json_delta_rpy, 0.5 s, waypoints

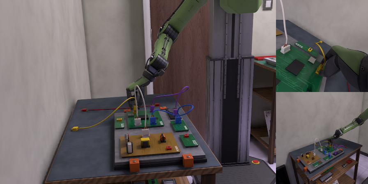R 389 -595 844, 13 -8 -99, 9 -99 9, 5, tips 10 33 125, 17 61 126, 7 45 65, -10 42 59. Base. Camera 1671 -613 1271, -96 3 -27, 4 100 -5

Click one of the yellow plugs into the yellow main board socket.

{"arm": {"position": {"x": -51.6, "y": -37.9, "z": 60.0}, "rotation": {"roll": -8.6, "pitch": 18.7, "yaw": 0.6}, "grip": 0.00, "thumb": {"thumb_x": 1.5, "thumb_y": 12.5, "thumb_z": -3.5}, "index": {"index_x": 1.0, "index_y": -11.9, "index_z": -3.9}, "middle": {"middle_x": 0.0, "middle_y": 0.0, "middle_z": -1.6}, "ring": {"ring_x": 0.0, "ring_y": 0.9, "ring_z": -2.6}}, "base": {"forward": 0.1, "left": 0.0, "turn_left": 0.0}}
